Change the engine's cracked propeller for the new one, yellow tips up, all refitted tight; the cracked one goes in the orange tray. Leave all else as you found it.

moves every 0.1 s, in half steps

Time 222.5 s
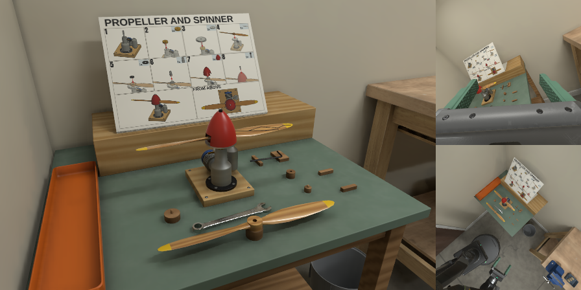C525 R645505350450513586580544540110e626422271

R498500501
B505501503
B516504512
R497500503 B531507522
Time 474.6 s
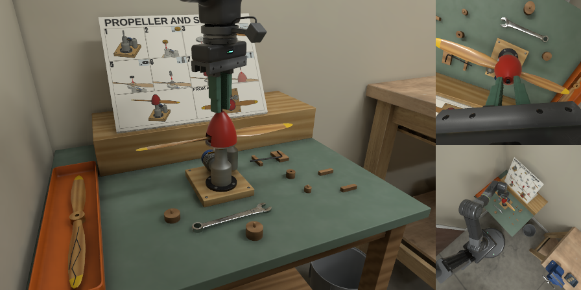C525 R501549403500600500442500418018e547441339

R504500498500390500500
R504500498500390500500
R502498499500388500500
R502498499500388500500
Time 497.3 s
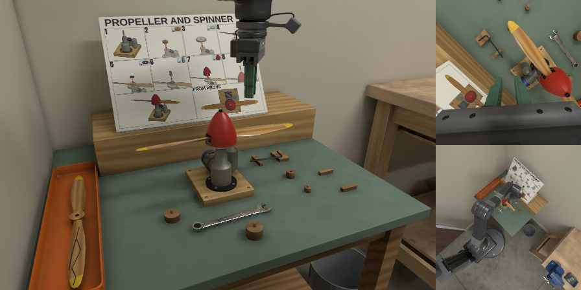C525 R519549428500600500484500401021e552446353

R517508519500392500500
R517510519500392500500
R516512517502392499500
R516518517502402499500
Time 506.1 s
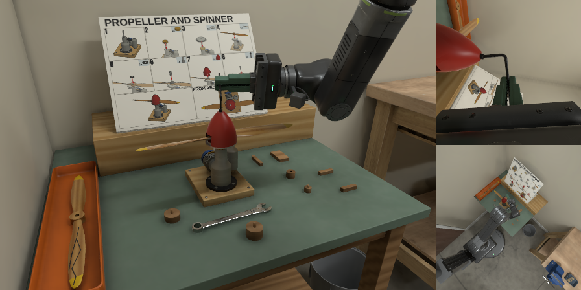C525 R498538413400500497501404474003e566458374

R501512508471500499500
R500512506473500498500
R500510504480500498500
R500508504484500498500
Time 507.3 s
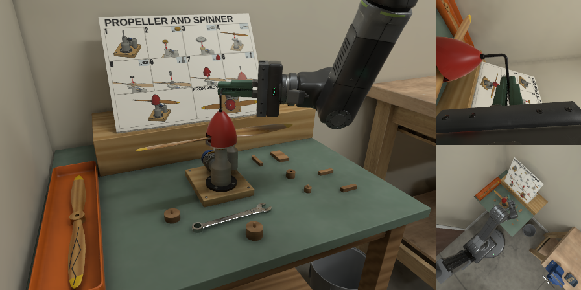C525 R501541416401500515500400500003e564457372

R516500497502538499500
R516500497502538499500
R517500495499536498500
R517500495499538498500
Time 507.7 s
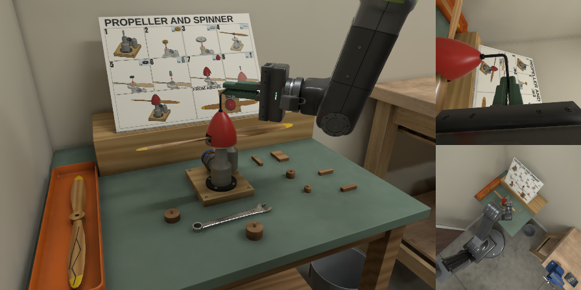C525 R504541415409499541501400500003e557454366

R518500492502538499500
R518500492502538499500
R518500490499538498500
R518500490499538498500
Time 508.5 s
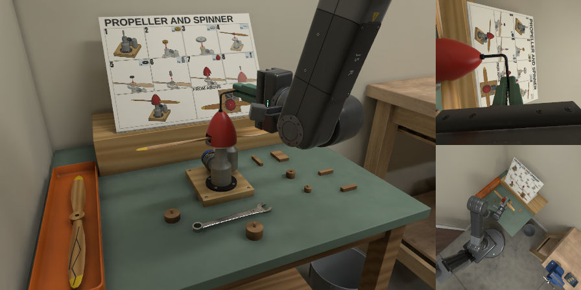C525 R510541412443499582501400500003e539450347

R513500486499538498500
R513500484499538498500
R513500484500534500500
R508500488500522500500
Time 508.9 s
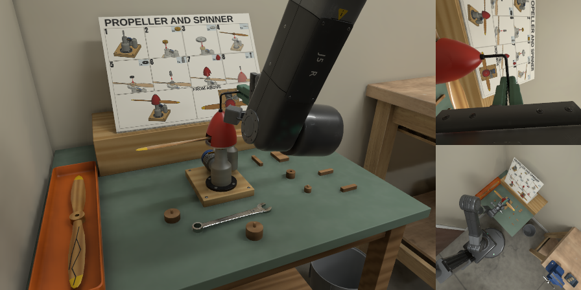C525 R512541410468499595500400499003e533449338

R504500494499506498500
R498500501499490498500
R498500505499480498500
R497498503499484498500
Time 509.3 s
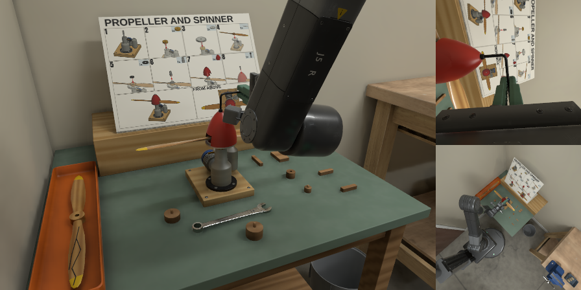C525 R512541410464500593500400500003e534449339

R500494500
R501488497
R502484499501496502500
R498486505504480498500
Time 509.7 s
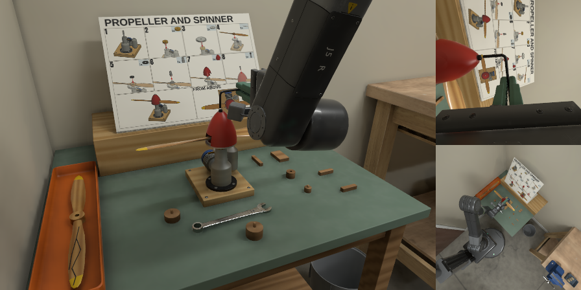C525 R512540410461500592499400500003e536447339

R490486513506460493500
R483488516510444487500
R477486512513434484500
R472488505517428484500
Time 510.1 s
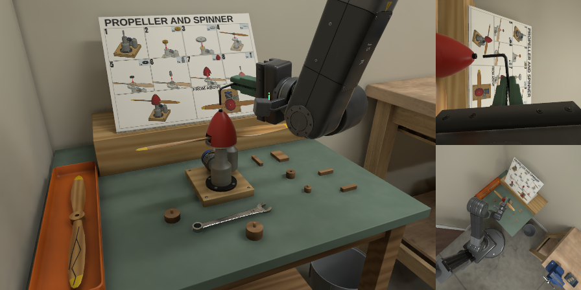C525 R508537413430500571492401492003e546447350

R470488500522426484500
R470490495525424487500
R474492489527424491500
R479496487522432495500
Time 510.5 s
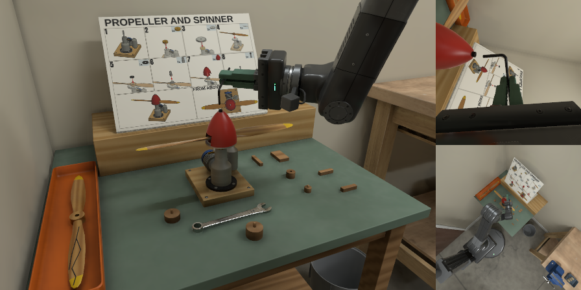C525 R501534413403499525493405471003e562451365

R486498488516446497500
R492502490510464498500
R498504494
hold
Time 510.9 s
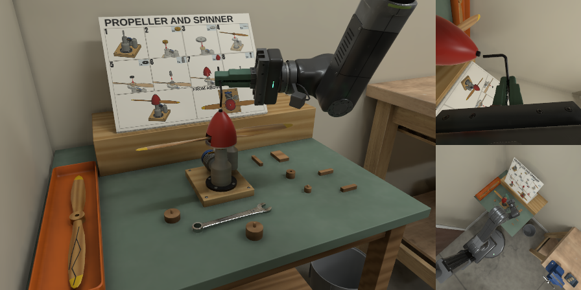C525 R499535412400500498501407462003e567455371

R501500497
hold
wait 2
R499500498
R499502498
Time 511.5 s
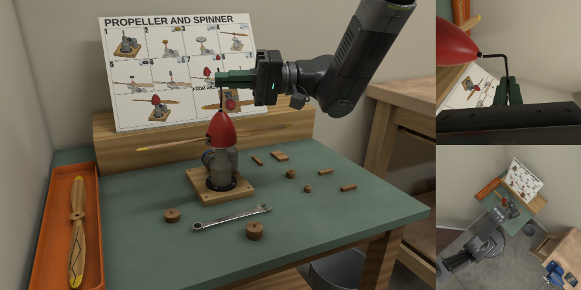C525 R499535412400500498501407462003e567455372

R499504498
hold
R501502497
hold
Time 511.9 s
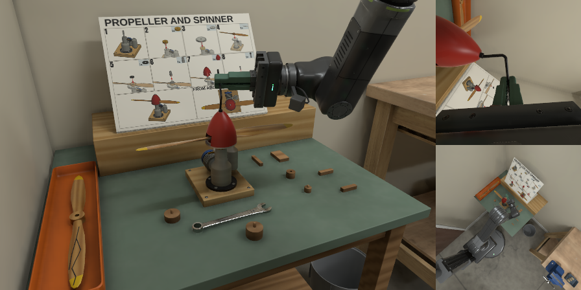C525 R498536411400500498501407462003e566456372

R500500496
hold
R500502500488500498500
R500508506476500499500
R499510509470500500500
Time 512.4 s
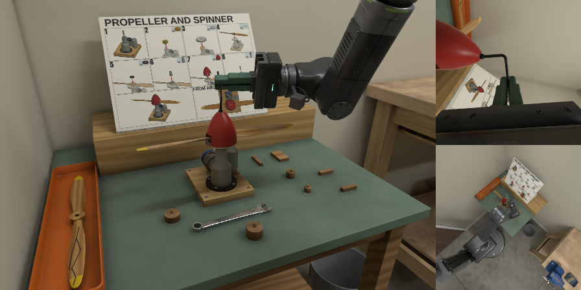C525 R498537412400500498500404470003e566457373

R499510509470498500500
R499510509471500499500
R501510508473500498500
R500510506478500499500
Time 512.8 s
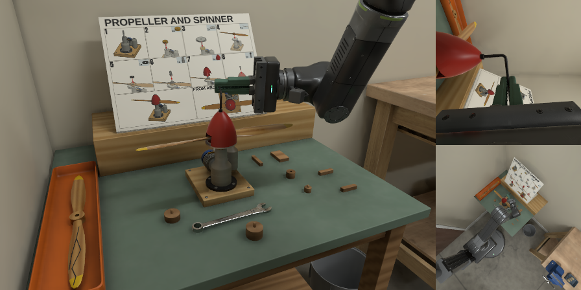C525 R498540414400500498500400492003e566459375

R500508504483500501500
R501504502
hold
hold
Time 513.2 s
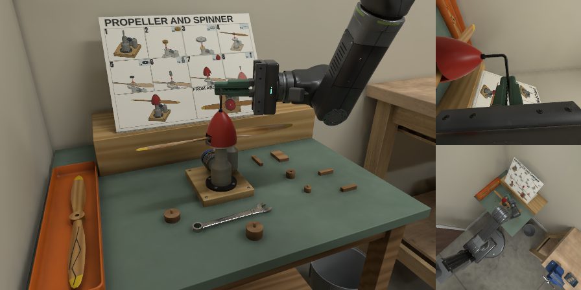C525 R498541415400500497500400500003e566461376

R504500498500508500500
R506500500500518500500
R511498500502526499500
R515498500502534499500
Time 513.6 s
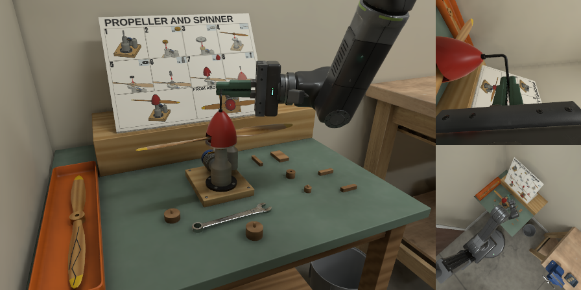C525 R500541415400500509500400500003e564459374

R517498499500538500500
R517498499500538500500
R516498497500538500500
R518498497500538500500
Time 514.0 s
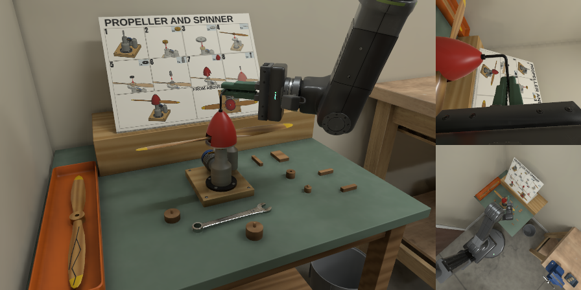C525 R503541416407500536500400499003e558454367

R519498494500538500500
R521498493500538500500
R520498491500536500500
R520498490500536500500
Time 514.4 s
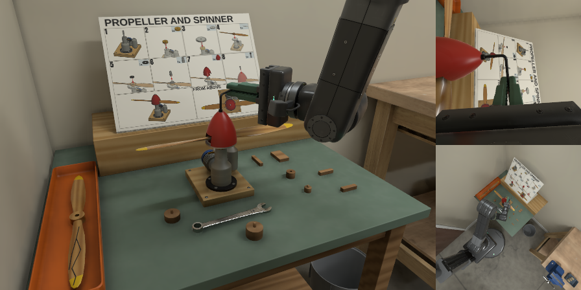C525 R506541415421500561500400499003e549452359

R519498488500538500500
R519498488498538501500
R516498487498536501500
R516498487500536500500
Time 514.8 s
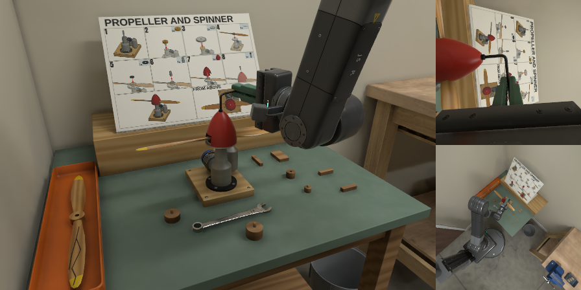C525 R510541413441500581500400500003e540450348

R515498485501538502500
R515498483501538502500
R515498483500538500500
R512498482500536500500
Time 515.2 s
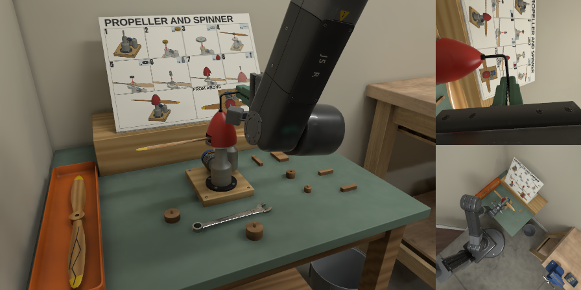C525 R512541411463499593500400499003e533449339

R512498482498536501500
R509498481498536501500
R507498482501532502500
R506498484501524502500
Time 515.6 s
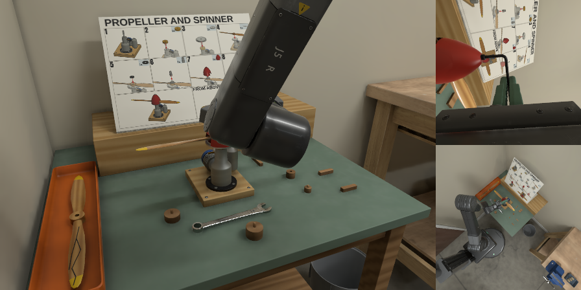C525 R514541407492500600500400500003e530449333

R505498487500514500500
R503498488
hold
hold
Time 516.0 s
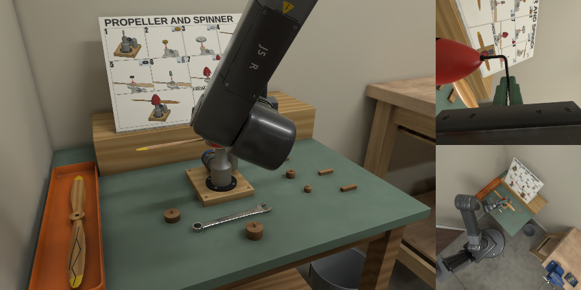C525 R514541407498500600499400500003e529449332

R502498495501486502500
R500498500501474502500
R498498505500468500500
R497498508500470500500
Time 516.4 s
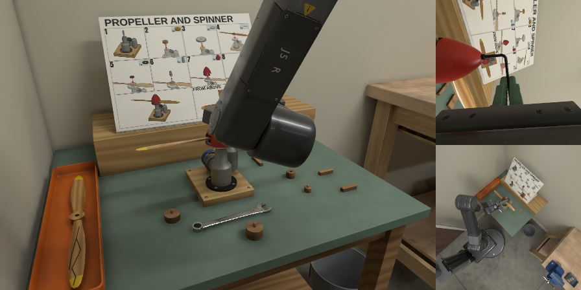C525 R513541408483500599500400500003e531449334

R496496506500482500500
R499494503
R500490500
R500486500501498502500
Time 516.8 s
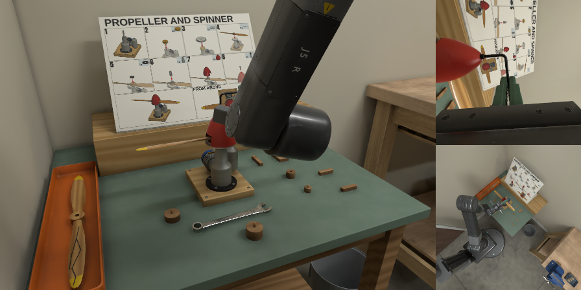C525 R513540408476500597499400500003e532448335

R500478500
R503474501501498497500
R508476508499494481500
R513484516496490460500
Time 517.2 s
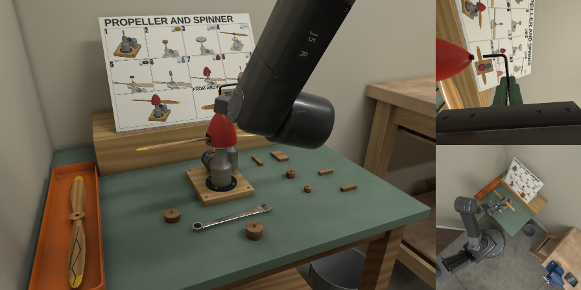C525 R513536409474501597497400500003e538443333

R520486526494480435500
R522486532496472417500
R523488534500464411500
R519492531503460410500
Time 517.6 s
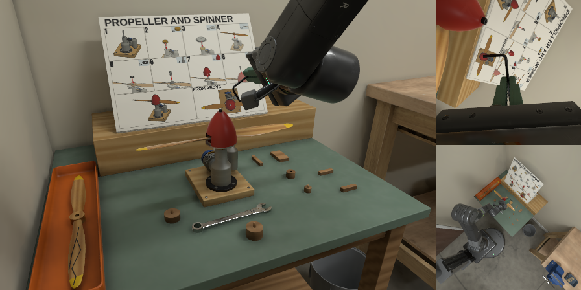C525 R517534416462523590442419496003e555434331

R519498529506456411500
R518502527506454415500
R519508529502458428500
R518512527493464442500
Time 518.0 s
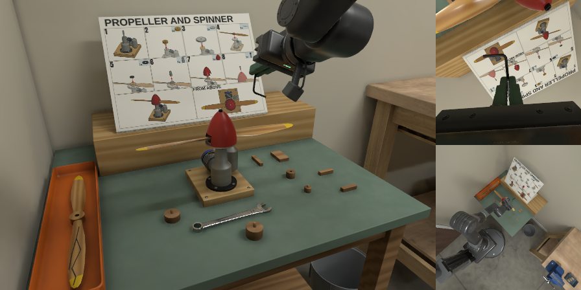C525 R521534422455546577411466469003e566429329

R515516526481476465500
R514518522471488482500
R516522522468490485500
R515526520472484479500
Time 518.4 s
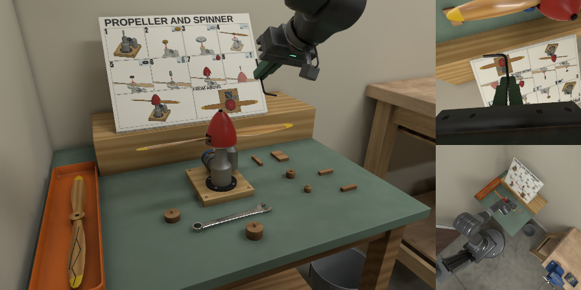C525 R523538428457567560411477461003e569430333

R512530519481464465500
R512532519492440449500
R512534519496426443500
R513536516496422445500
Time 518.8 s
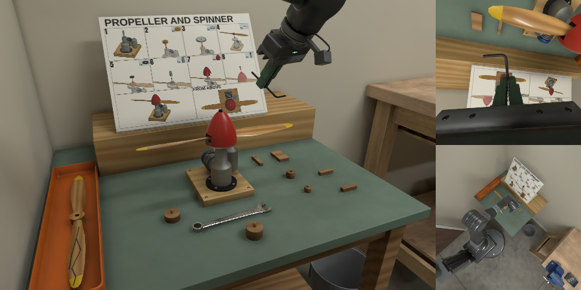C525 R526545432464586537429501430003e567434342

R511538515495418448500
R513540514492416449500
R513542514486416452500
R512542512483418455500
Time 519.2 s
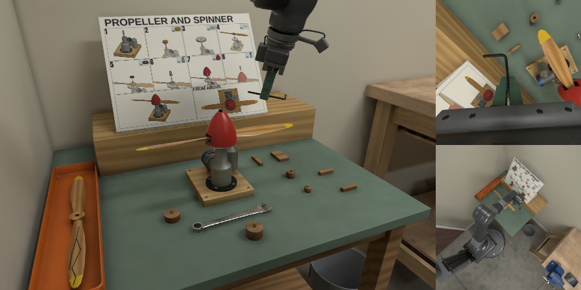C525 R529554436483598513486511402003e560444355

R509536511483432466500
R507532506487452475500
R505546502493474488500
R502568499498492496500
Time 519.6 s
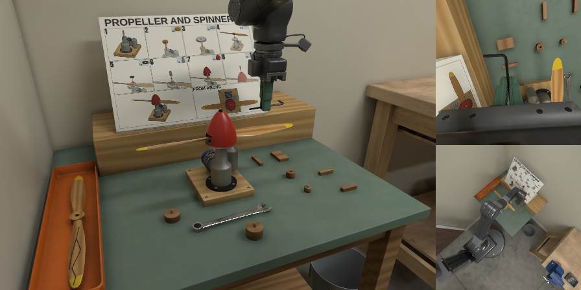C525 R530561438500600501524501403003e554453364

R503588497
R502596495
R503592492
R504580490
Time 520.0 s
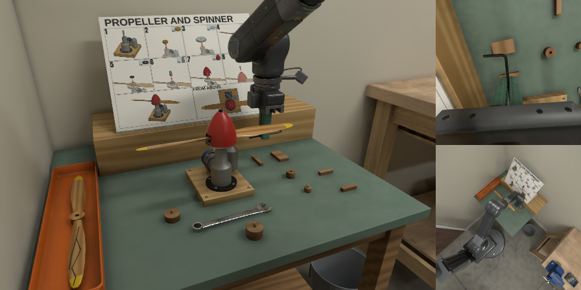C525 R530580437500600500525500403003e550462371

R504556490
R505532491
R504514494
hold
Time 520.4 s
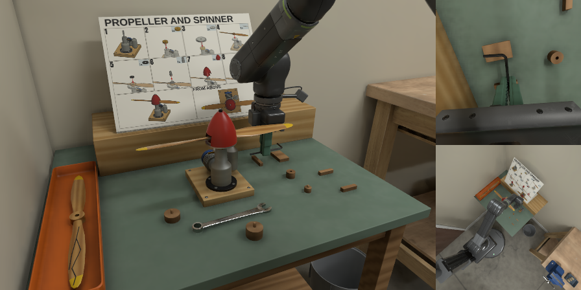C525 R531591436500600500525500403003e548466373

hold
hold
R501510497500500504500
R500524496499500507500
R502526495
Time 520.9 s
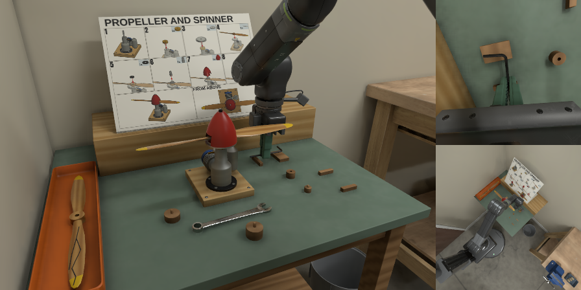C525 R531594435497600500525500403003e549468374

R501518497
R501510497
hold
hold
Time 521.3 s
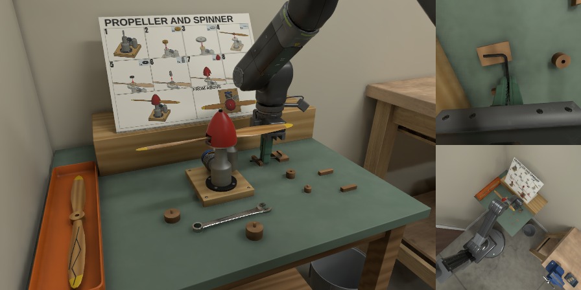C525 R531597435497600500525501403003e548469375

R502498499
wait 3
R499498498500500500517
hold
hold
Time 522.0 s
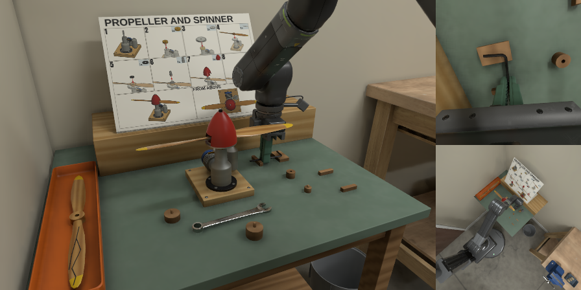C525 R531597435497600499525500403003e548469375

hold
hold
hold
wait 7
R501484502
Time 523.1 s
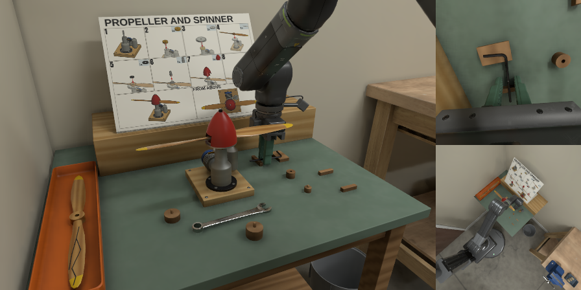C525 R531597435497600500525500403020e548469375

R500460504
R501430508
R506408510
R515392509
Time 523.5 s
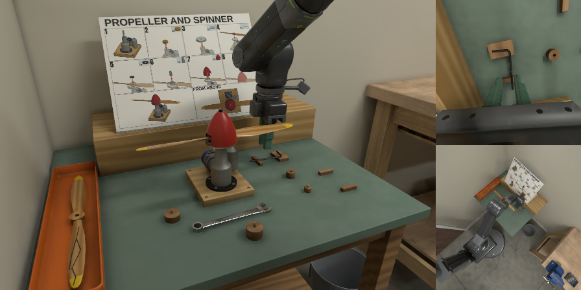C525 R531583437497600500525501403020e551462371

R523384503500498500539
R538388493504488494500
R553400478509472485500
R569414462518450475500
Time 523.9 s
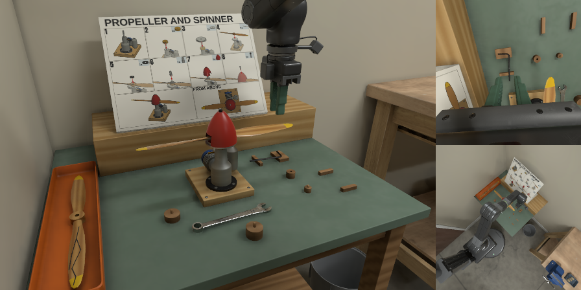C525 R539560436501600503535502406023e559448360

R580424453527432465500
R581436451528428462500
R575448451525434466500
R559462460520448474500
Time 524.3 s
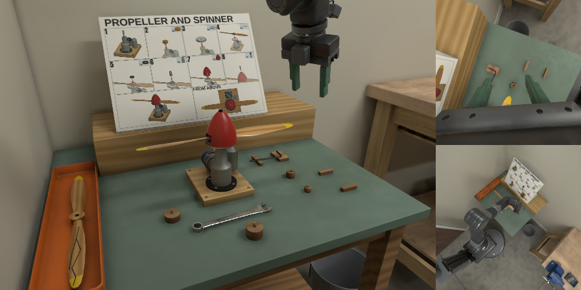C525 R555546426519595527576503435059e567434341

R540472472514464481500
R522484484509480490500
hold
R503498497
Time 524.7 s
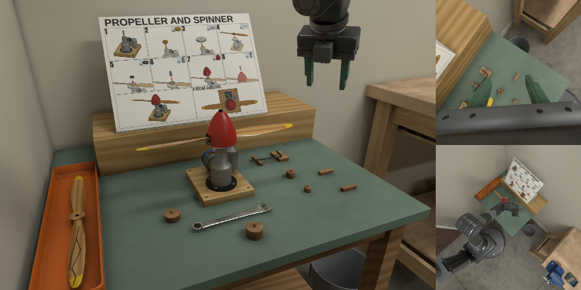C525 R561542422521591537586501450059e571430334

hold
hold
hold
hold
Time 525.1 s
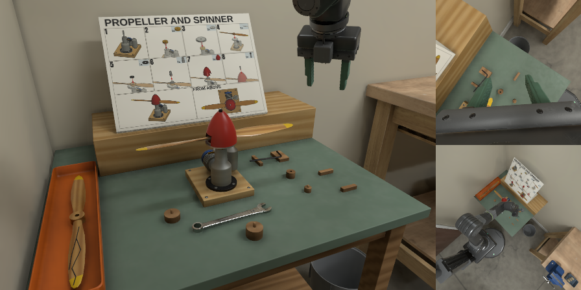C525 R561542422521591537586501449059e571430334

hold
hold
hold
hold
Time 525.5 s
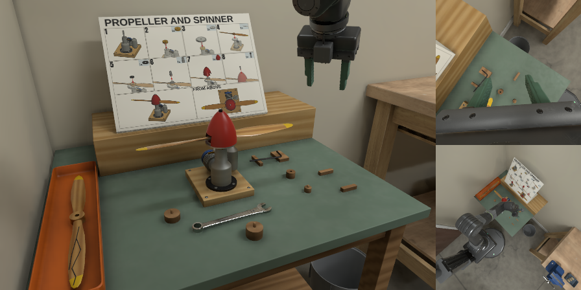C525 R561542422521591537586501449059e571430334

done
